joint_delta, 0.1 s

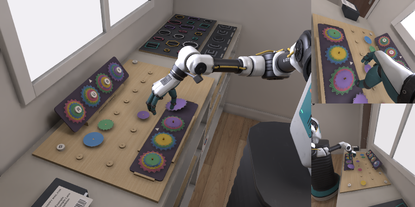R joints -6 54 118 60 -62 -9, 416 -350 85, 1 1 -100, 86 50 1, 61, tips 15 9 124, 24 85 125, 6 85 125, -10 40 66, -21 39 59. Torso joints 382. Base. Camera 343 491 756, 10 -79 -61, -99 -14 2

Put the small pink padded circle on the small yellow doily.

R506587397630569407499t500499500i500500500m500500500r500500500l500500500 B500500500
